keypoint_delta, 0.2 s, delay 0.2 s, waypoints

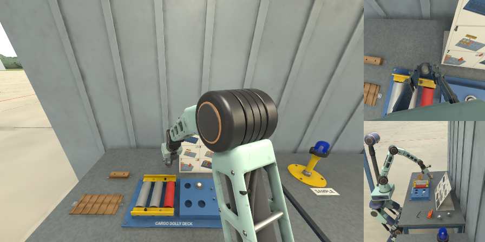R -79 518 571, -18 88 44, 93 1 37, 31. Base. Camera 664, 0 41 91, 100 0 0

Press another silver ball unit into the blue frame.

R500500500530500513472500489 B485439500
